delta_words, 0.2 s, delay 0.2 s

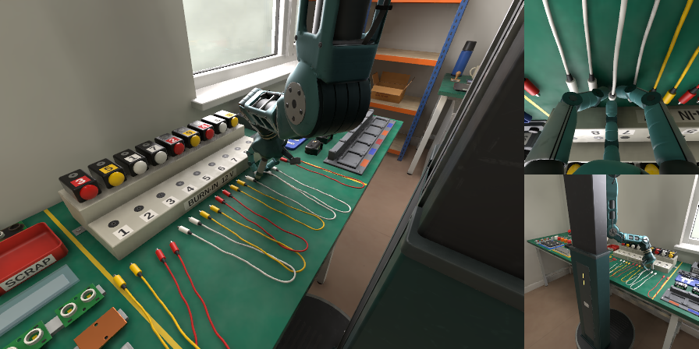R -4 423 614, -25 95 19, -91 -16 -39, 14, tips 0 -13 153, 13 8 153, -15 9 152. Base. Camera 442, 1 58 82, 100 -2 0

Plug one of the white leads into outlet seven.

R left 1 up 5 away 1 tipnear 3 tipright 4 close 14t500504498i495498497m505497498 B500500500
